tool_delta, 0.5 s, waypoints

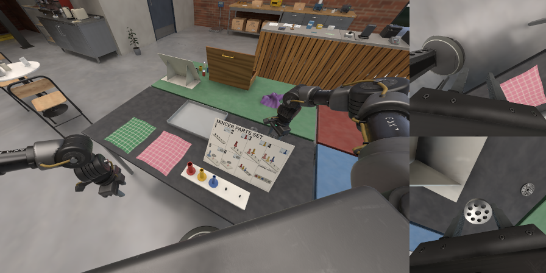R 402 626 512, 0 100 0, -25 0 97, 59. L -373 625 210, 0 100 0, -24 0 97, 42. Base. Head -14 50. Camera 796, 0 77 64, 100 0 0

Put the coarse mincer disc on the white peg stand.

R540488381501500501490 L500500500500500501500 B500500500 E500505
